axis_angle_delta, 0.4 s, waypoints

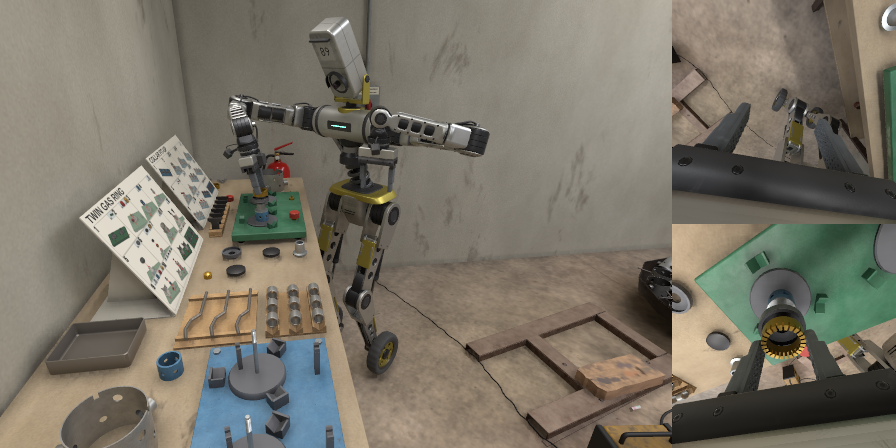R 466 -47 161, -12 17 -98, -82 -57 0, 48. L 290 310 205, 0 0 -100, 27 -96 0, 77. Base. Camera 1240 966 571, -69 -60 -40, -66 75 1

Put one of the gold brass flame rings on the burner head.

right position: 0.0 -0.1 -0.3; rotation: 0.25 -0.34 -0.90 0.2; gripper: 3.8
left position: 0.0 0.0 0.0
base: 0.0 0.0 0.0
